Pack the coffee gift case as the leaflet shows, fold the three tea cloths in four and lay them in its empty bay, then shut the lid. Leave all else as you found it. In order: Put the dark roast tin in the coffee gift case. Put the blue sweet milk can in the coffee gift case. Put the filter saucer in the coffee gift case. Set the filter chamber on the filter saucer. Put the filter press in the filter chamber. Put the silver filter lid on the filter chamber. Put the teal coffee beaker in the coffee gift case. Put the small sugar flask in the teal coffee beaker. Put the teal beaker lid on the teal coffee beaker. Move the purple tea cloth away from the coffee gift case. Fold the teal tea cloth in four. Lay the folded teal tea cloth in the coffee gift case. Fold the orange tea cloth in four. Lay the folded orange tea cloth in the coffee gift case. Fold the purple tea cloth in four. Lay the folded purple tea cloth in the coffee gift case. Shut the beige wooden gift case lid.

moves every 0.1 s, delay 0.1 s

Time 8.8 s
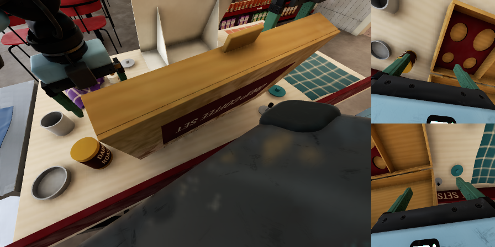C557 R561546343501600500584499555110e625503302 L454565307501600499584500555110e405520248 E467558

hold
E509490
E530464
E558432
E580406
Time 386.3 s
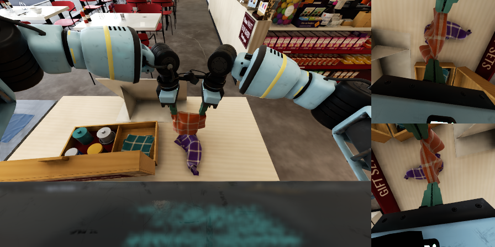C551 R519601346483599500500500600002e595554307 L491601346507600499490500401002e424525309 E500552

B500465500
B499467500
B499469501
B500472501
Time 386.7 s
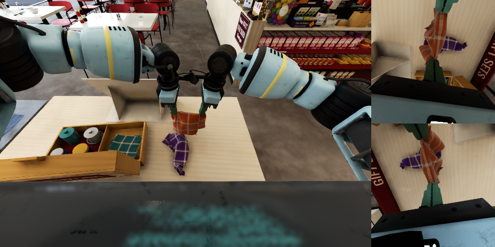C551 R519602346483598499500500600002e596554307 L491601346507600499490500401002e425525309 E500552

B500476500
B500480500
B500483500
B500486500
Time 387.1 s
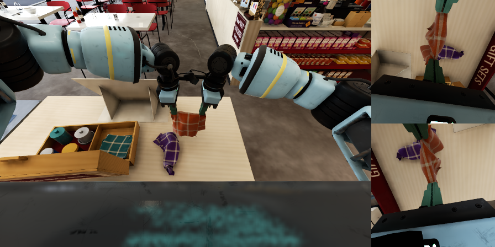C551 R519602346483598499500500600002e595554307 L491601346507600499490500401002e424525309 E500552

B500491500
B500495500
hold
hold
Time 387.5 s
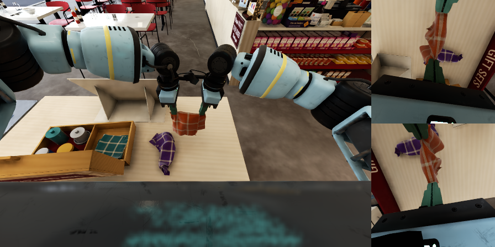C551 R519602346483598500500500600002e595554307 L491601346507600499490500401002e423525309 E500552

hold
hold
hold
hold
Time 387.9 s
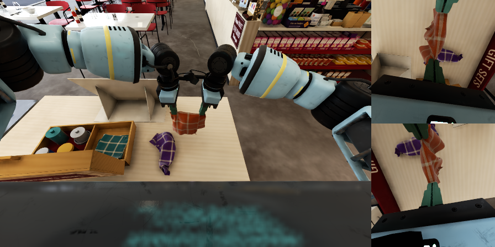C551 R519602346483599500500500600002e595554307 L491601346507600499490500401002e423525309 E500552

hold
hold
hold
hold
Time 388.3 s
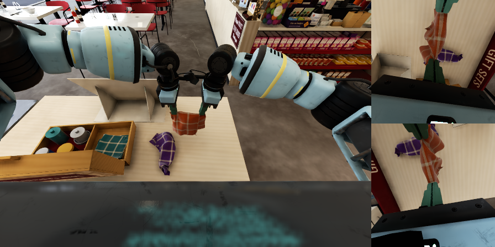C551 R519601346483599500500500600002e595554307 L491601346507600499490500401002e423525309 E500552

hold
hold
hold
hold
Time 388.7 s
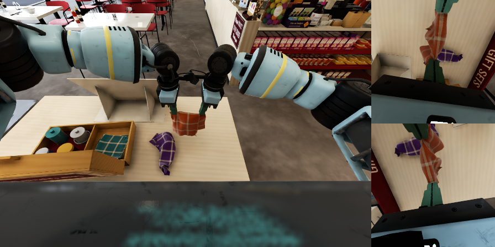C551 R519601346483599500500500600002e595554307 L491601346507600499490500401002e423525309 E500552

hold
hold
R502502501 L502502501
R504503502 L504503502500501500500
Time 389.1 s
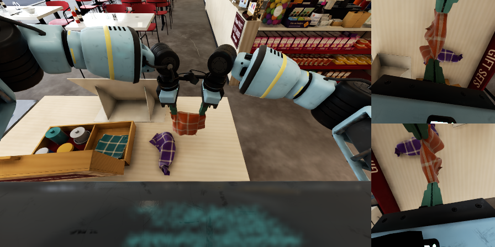C551 R519602346483599500500500600002e595554307 L492602346507600499490500401002e424525309 E500552

R507506503500501499500 L506505503
R509507503 L508507505500501500500
R510509504500501499500 L511509506500502500500
R512511506500501499500 L513511506501502500500
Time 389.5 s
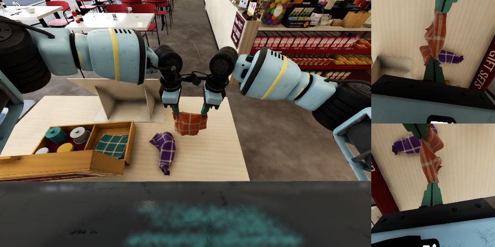C551 R522604347484599500501500600002e597555306 L494604347507600498488499401002e428528310 E500552

R515513506500502499500 L515513507501503500500
R516514505 L516514507500503500500
R514515501501501499500 L515515502500503500500
R511516496501501499500 L512515497501503500500
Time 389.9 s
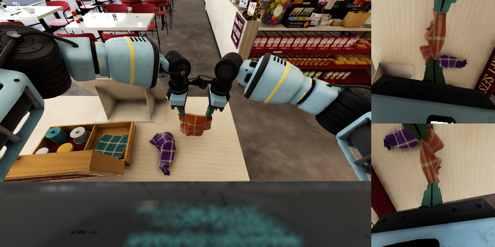C551 R529610349485599500503500600002e600558304 L501610350507600498484499401002e435533312 E500552

R507516490500501499500 L507516491501504500500
R504516485 L504516485500504500500
R502516483 L502517482500504500500
R502516482 L501517482500504500500
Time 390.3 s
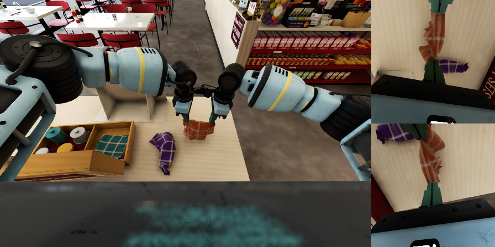C551 R531618343486599501504500600002e604561301 L504618344506600499478500403002e436536312 E500552

R502517482 L501517482500504499500
R501518482 L501517482499504500500
R500518483e506506495 L500517483499504500500
R500517483 L500518483500504500500
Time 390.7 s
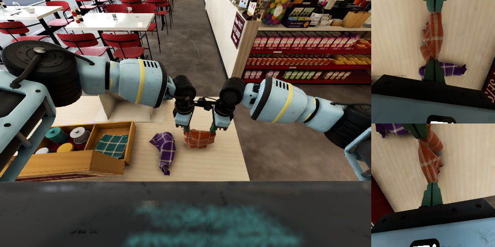C551 R532625336486599500504500600002e607565299 L504624337507600498472500404002e435539312 E500552

R500518483 L500518483500504500500
R500518483 L500518482500504500500
R500518483 L500517483500504500500
R500518483 L500517483500504500500
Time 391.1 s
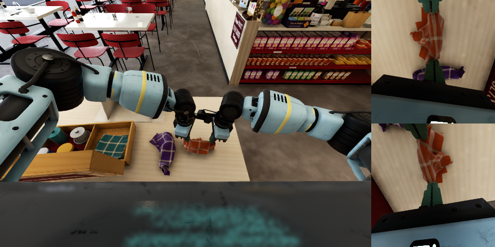C551 R532633328486599500504500600002e609569296 L504633329507600498466500406002e435542312 E500552

R500518483 L500518482500504500500
R501518483 L500518483500504500500
R500518482 L500518483500504500500
R500517483 L500518483500504500500e505506500
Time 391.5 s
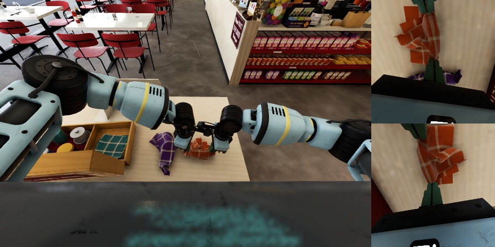C551 R532640321486599500504500600002e611573293 L504640322506600497461500408002e436545312 E500552

R500516484 L500516484500503500500
R500514487 L500513487500503500500
R500512489 L500511489500503500500
R500509491 L500510491500502500500
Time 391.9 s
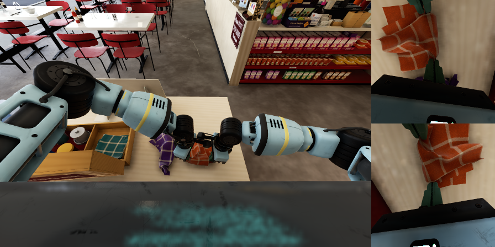C551 R532647314486599500503500600002e611577291 L504647316506600497457500410002e438548312 E500552

R500507493 L500507493500501500500
R500505495 L500505495500501500500
L500502498500501500500
L500501499
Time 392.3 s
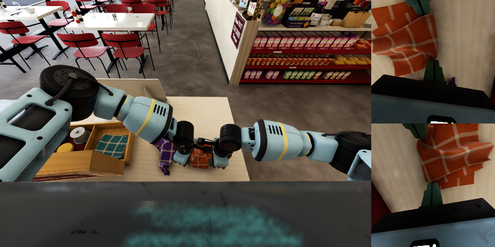C551 R532650312486599500503500600002e612578290 L504649313506600497455500411002e438549312 E500552

L500500500
hold
hold
R500500500500500500520 L500500500500500500520
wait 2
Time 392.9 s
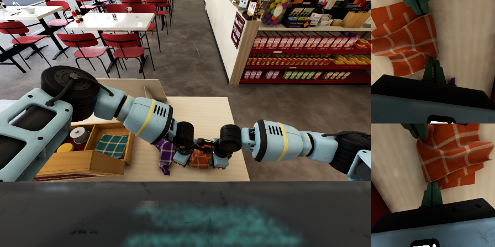C551 R532650312486599500503500600008e612578290 L504650313506600497455500411018e438549312 E500552

hold
L500499500
R501497500 L500497500
R501493500 L500493500500501500500
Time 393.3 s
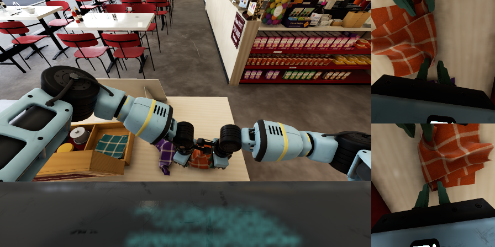C551 R532650312486599500503500600022e612578290 L504649313506600497454500411022e438549312 E500552

R501489500 L500489499500502500500
R501486500500500499500 L500486498500502500500
R502483500 L500484499500503500500
R504482501e504488503 L499482500500505500500
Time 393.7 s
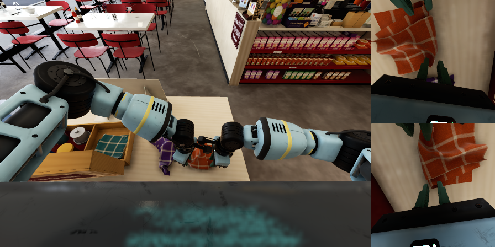C551 R532644312486599500504500600022e613575291 L504644312506600497452500412022e437545312 E500552

R510484505500500498500 L497484503500510501500
R516488507500500497500 L496487506501515501500
R518491509500499497500 L495489509501518501500
R519492509500499497500 L494490509501519502500
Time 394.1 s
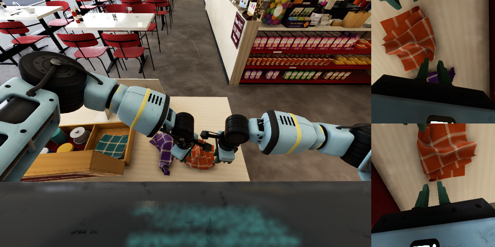C551 R538638314490599501503500600022e616570290 L502637314505600497435501424022e435541312 E500552

R520492509500499497500 L494490510501518502500
R519492509500499497500 L494490510501518501500
R519492510500499496500 L494490510502518501500e497490499
R519492509500499496500 L493490509502518501500
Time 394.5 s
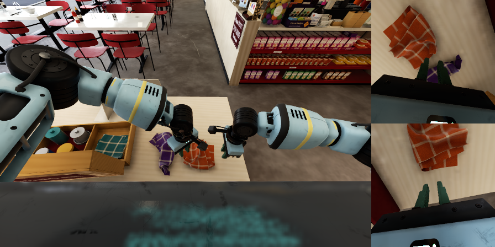C551 R546634318494600501502500600022e620566289 L500633318502600497418500443022e433538312 E500552

R518493509500500497500 L494491508501516501500
R517494508500500498500 L495492508501514501500
R513494506500499498500 L497493507501513501500
R511495505500499498500 L497494506501511501500
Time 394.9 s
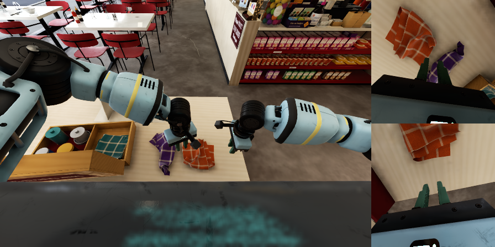C551 R554631322498600500501500600022e623564287 L498629322501600499407500464022e432535312 E500552

R508497504 L497496504501507501500
R506498503500500499500 L498497503500505500500
R503499502 L499498501500503500500
hold
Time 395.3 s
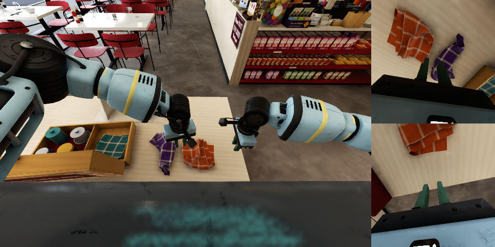C551 R557630323500600500500500600022e624563287 L497628324500600500403500474022e431534312 E500552

hold
hold
L502501502
L505502503500501500500
L508503504500502500500
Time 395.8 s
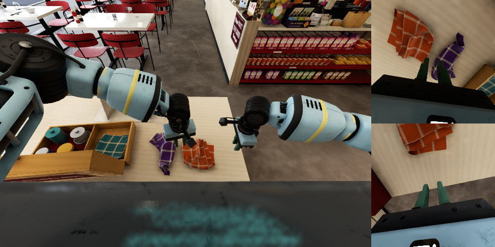C551 R557630323500600500500500600022e624563287 L497628324500600500403500474022e432535312 E500552

L510503506501503500500
L513504508501504500500
L515506510501504500500
L518507512501504500500
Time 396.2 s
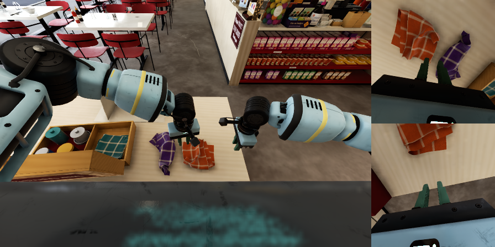C551 R557630323500600500500500600022e623563287 L502629327500600501402500479022e437538312 E500552

L520507513501505500500
L522507513501506500500
L522508514501506500500
L521509514501505500500
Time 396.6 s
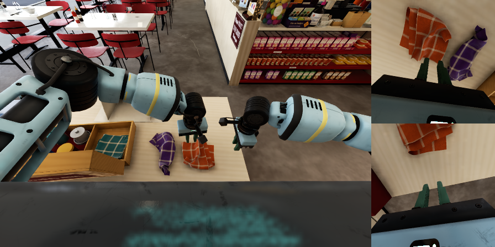C551 R557630323500600500500500600022e623563287 L511633333500600502401500487022e447543312 E500552

L520510513501505500500
L518513512502505500500
L515516511502504500500
L512516510501503500500
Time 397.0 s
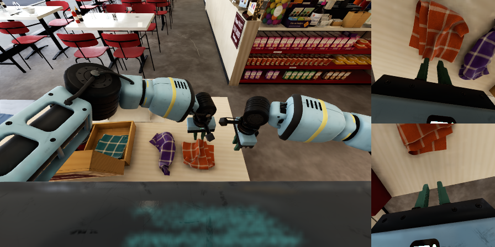C551 R557630323500600500500500600022e623563287 L519638338500600504400500495022e456550311 E500552

L510515508501503500500
L508513506501503500500
L507511505501502500500
L505508504501501500500
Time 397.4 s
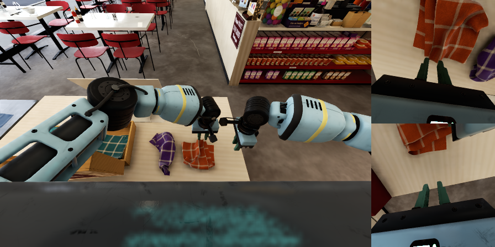C551 R557630323500600500500500600022e623563287 L524644342500600504400500499022e462556308 E500552

L504505503
L502503502
hold
hold
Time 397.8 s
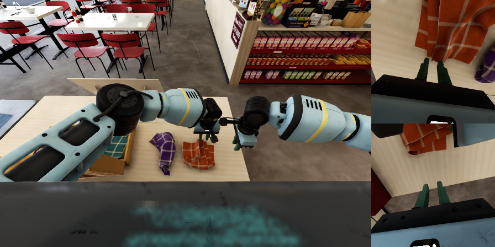C551 R557630323500600500500500600022e623563287 L525646343500600505400500499022e464558308 E500552

hold
L500502500500501500500
L500505501
L500509501
L500511501
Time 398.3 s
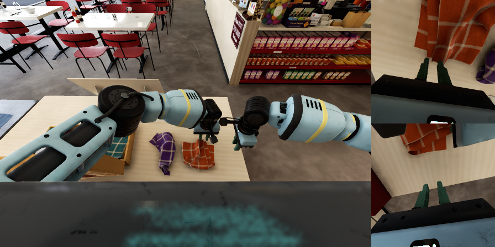C551 R557630323500600500500500600022e624563287 L525648343500600505400500500022e465559307 E500552

L500512501
L500511501
L501509501
L501506501
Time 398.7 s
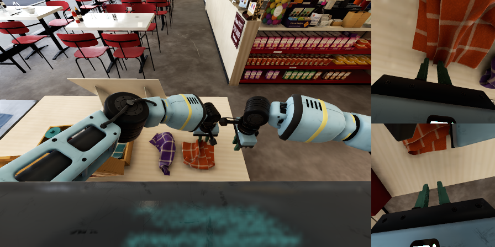C551 R557630323500600500500500600022e624563287 L525653343500600505400500500022e466563306 E500552

hold
L500501500
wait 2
L500500500500500500493
hold
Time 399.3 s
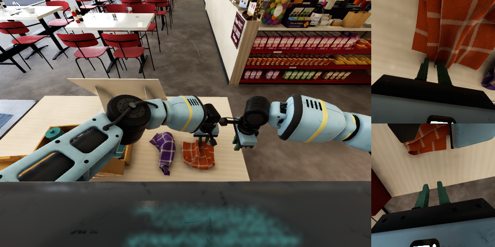C551 R557630323500600500500500600022e624563287 L525654344500600505400500500021e467564305 E500552

hold
hold
L500500500500500500494
hold
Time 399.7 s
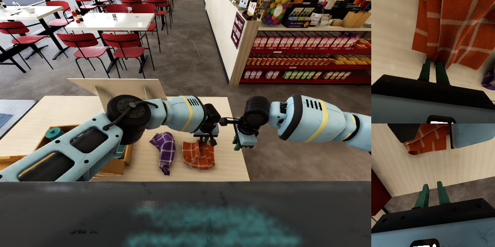C551 R557630323500600500500500600022e624563287 L525654343500600505400500500007e467564305 E500552

L500500500500500500495
hold
hold
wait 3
R499500501500500500503 L498498499500500499500
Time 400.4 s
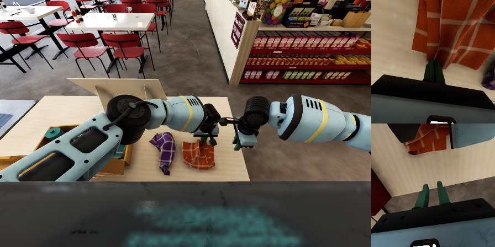C551 R557630323500600500500500600022e624563287 L525654344500600505400500500002e467564305 E500552

R497501503 L496496499500500497500
R495502505 L493494499499500495500
R494503506 L491492498498500494500
R493504507 L489489496498500493500
